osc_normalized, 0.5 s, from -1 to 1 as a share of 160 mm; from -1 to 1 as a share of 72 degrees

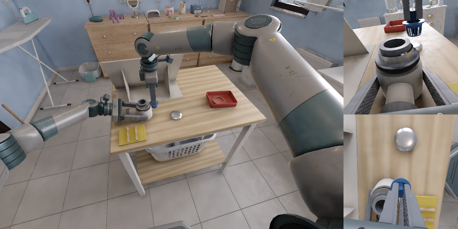R 680 -27 134, 0 0 -100, -100 1 0, 10. L 716 30 29, 6 -94 -33, -100 -7 0, 83. Camera 136 -14 594, 68 -13 -72, -18 -98 0

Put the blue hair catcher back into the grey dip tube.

[0.172, 0.283, -0.015, -0.001, 0.001, 0.000, 1.00, 0.000, 0.002, 0.000, 0.000, 0.000, 0.000, -0.15]
